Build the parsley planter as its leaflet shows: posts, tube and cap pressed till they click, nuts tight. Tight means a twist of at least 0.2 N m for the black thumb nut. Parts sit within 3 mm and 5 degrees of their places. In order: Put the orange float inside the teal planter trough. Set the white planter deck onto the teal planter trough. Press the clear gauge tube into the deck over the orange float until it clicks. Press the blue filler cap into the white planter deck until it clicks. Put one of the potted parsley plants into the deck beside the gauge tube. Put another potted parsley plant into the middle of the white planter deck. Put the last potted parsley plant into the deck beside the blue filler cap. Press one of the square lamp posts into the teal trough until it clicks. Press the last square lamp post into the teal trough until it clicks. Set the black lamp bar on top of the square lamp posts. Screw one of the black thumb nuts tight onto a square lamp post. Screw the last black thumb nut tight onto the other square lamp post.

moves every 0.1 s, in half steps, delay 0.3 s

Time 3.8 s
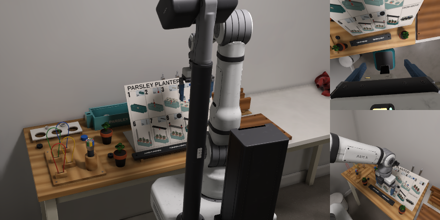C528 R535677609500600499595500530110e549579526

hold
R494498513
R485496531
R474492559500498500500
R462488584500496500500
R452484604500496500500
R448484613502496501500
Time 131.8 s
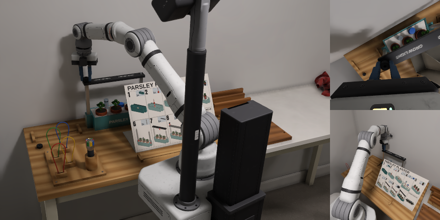C528 R413689674501600500599499490025e478619608

R502498501500614503500
R502498501502614501500
R502498501502614501500
R502498501502608501511
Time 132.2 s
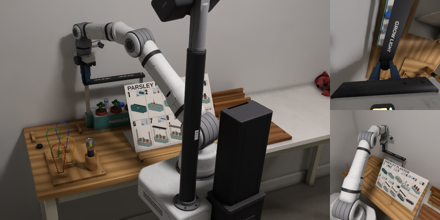C528 R413689674501600499560499420025e478619608

R502498501502570501500
hold
hold
R498500499500492500500
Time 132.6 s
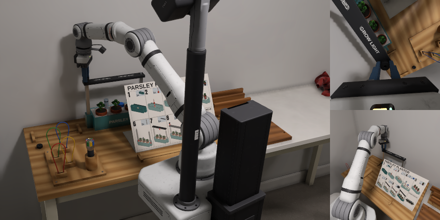C528 R413689674500600499487499401025e478619608

R498500499500454500500
R500500500500412500500
R500500500501390498500
R500500500501386498500
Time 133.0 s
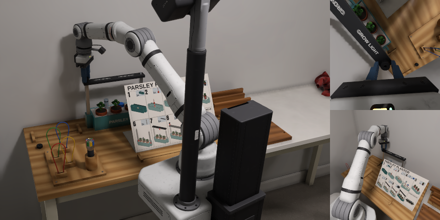C528 R413689674500600500487500401036e479619608

R498500499500386500500
R501498498500386500500
R503498500500386500500
R500498500501386498500
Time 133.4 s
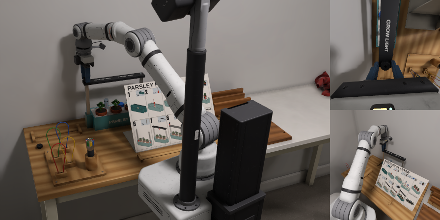C528 R413689674500600500561500420036e478619608

R500500500501386498500
R500500500500386500500
R501500498500386500500
R500500500501386498500
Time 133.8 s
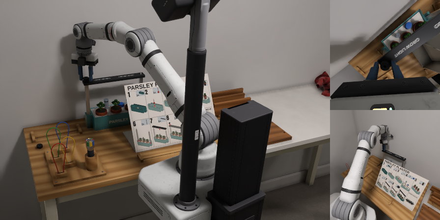C528 R413689674500600500600500490036e479618608

R498500499501386498500
R500498500501386498500
R503498500500386500500
R501498498500386500500
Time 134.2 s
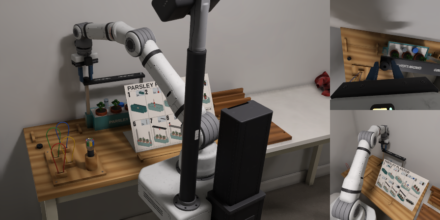C528 R413689674500600500575500566036e479618608

R500500500501386498500
R500500500501386498500
R500500500501386498500
R500500500500386500500
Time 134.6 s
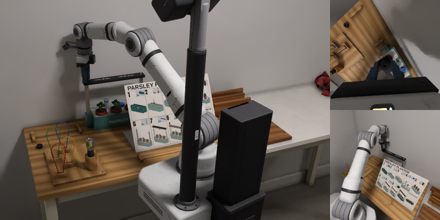C528 R413689674500600500502500600036e479618608

R500500500500386500500
R500500500501392498483
R500498500501430498500
hold
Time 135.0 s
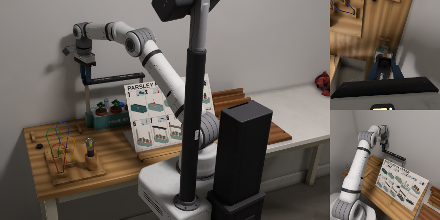C528 R413689674500600500428500569036e479619608

hold
hold
hold
R500500500500508500500
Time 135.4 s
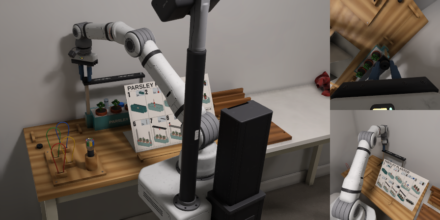C528 R413689674501600500406501535026e478619608

R500500500499546502493
R500500500499588502504
R500500500499608502500
R500500500500612500500
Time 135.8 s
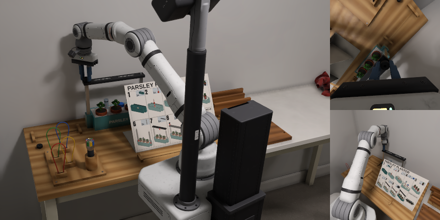C528 R413689674500600500408500540025e478619608

R500500500502614501500
R500500500500616503500
R500500500499614502500
R499500502499614502500
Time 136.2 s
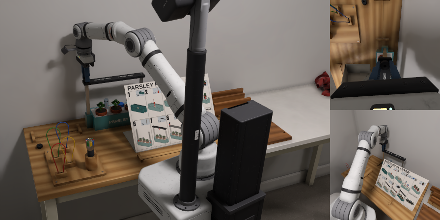C528 R413689674501600500462500592025e478619608

R499500502500614500500
R500500500499614502500
R499500502500614503500
R499500502500616503500
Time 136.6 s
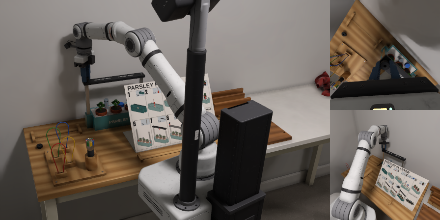C528 R413689674500600500542500591025e478619608

R499500502499616502500
R499500502499614502500
R500500503500614503500
R502500501500614503500
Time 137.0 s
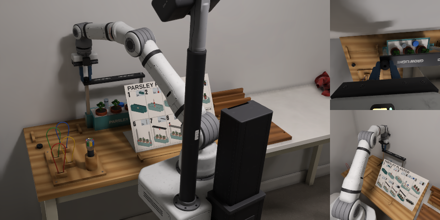C528 R413689674500600500595500530025e478618608

R500500503500614503500
R500500503499614502500
R502500501499614502500
R502500501502614501500
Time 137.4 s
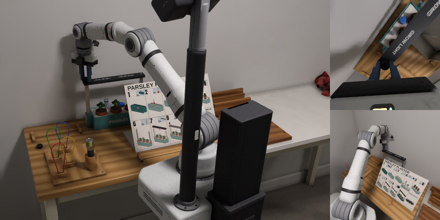C528 R413689674500600500587500451025e478619608

R502500501502616501500
R502500501500608500510
R502500501500568500500
R500500500502526501500
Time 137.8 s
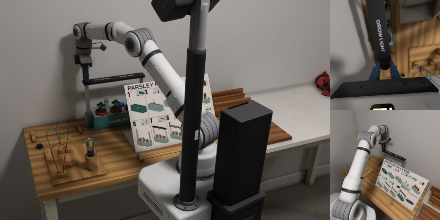C528 R413689674500600500523500403025e478619608

hold
R500498500500500500500
R500498500
hold
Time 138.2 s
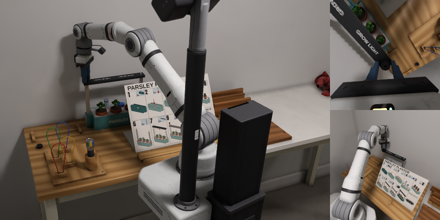C528 R413689674500600500482500402035e479619608

hold
hold
R500500500500454500500
R500500500500408500500
R501500498501388498500
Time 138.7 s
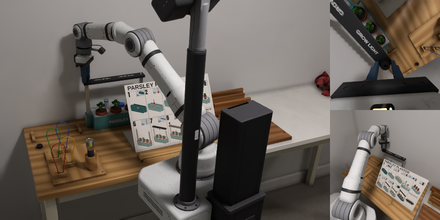C528 R413689674500600500482500402035e478619608

R501498498501386498500
R500498500500386500500
R500498500500386500500
R502500501500386500500
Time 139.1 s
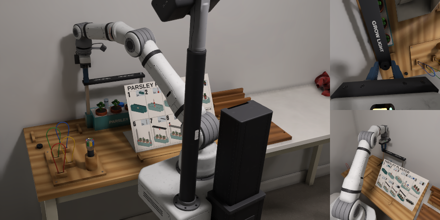C528 R413689674500600500533500406035e478619608

R500500500501386498500
R500500500501386498500
R500500500500386500500
R501500498500386500500
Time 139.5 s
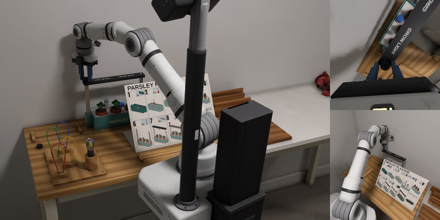C528 R413689674500600500592500460035e479618608

R501498498501386498500
R500498500501384498500
R500498500501386498500
R500500500500386500500
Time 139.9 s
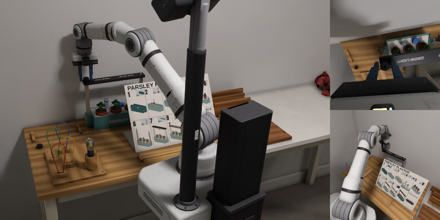C528 R413689674500600500592500540035e479618608

R501500498500386500500
R500500500501386498500
R500500500501386498500
R500500500501386498500
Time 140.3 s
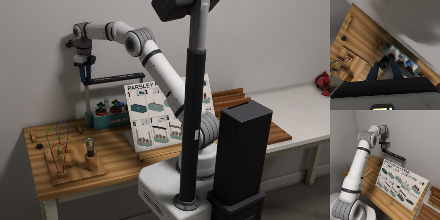C528 R413689674500600500532500595035e479618608

R501500498500386500500
R501498498500386500500
R500498500501392498484
R500498500501432498500
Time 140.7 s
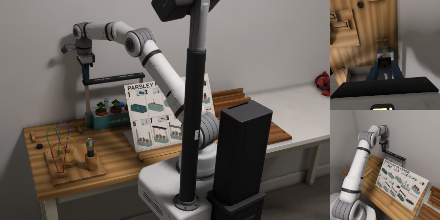C528 R413689674500600500452500588035e478619608

R500500500500474500500
R500500500
hold
hold
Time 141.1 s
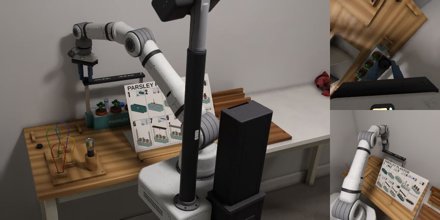C528 R413689674501600500407500537035e478619608

hold
hold
R500500500500508500500
R500500500500546500493
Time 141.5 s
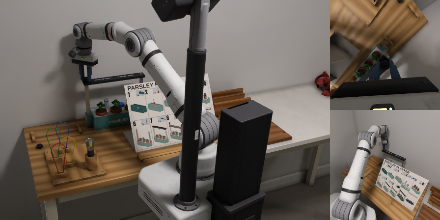C528 R413689674500600500406500535025e479619608

R500500500500586500504
R500500500499608502500
R500500500499614502500
R500500500499614502500
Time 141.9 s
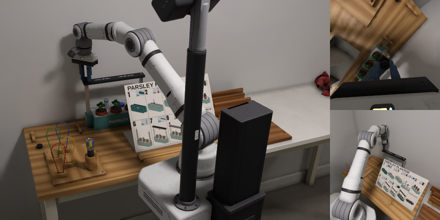C528 R413689674500600500412500547025e478619608

R500500500499614502500
R500500500499614502500
R500500500499616502500
R499500502499616502500
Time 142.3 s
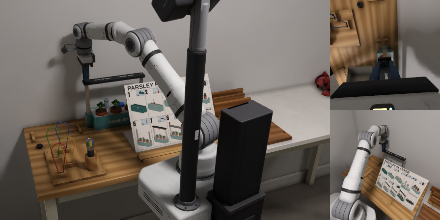C528 R413689674500600500472500596025e478619608

R499500502500614503500
R499500502500614503500
R499500502500614503500
R499498502499614502500
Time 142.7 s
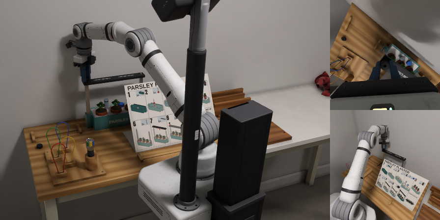C528 R413689674501600500552500586025e478619608

R499498502500614503500
R500498503500614503500
R502498501500614503500
R502498501500614503500
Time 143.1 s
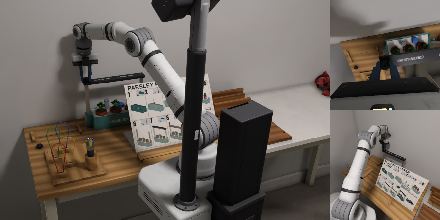C528 R413689674501600500598499520025e478619608

R502498501500616503500
R502498501500616503500
R502498501502614501500
R502498501502614501500
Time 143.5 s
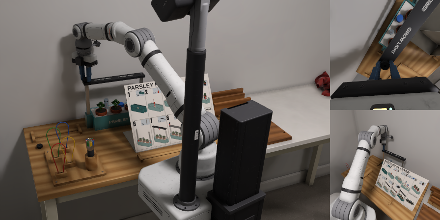C528 R413689674501600500582499442025e478619608

R502498501502606501510
R502498501502568501500
R502498501502528501500
hold
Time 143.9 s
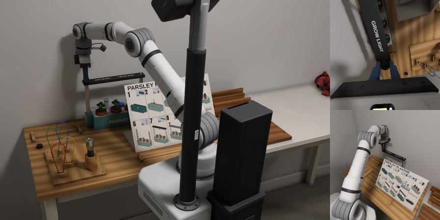C528 R413689674500600500513500401025e478619608

R500500497500492500500
R500500497500452500500
R500500500501412498500
R500498500501390498500
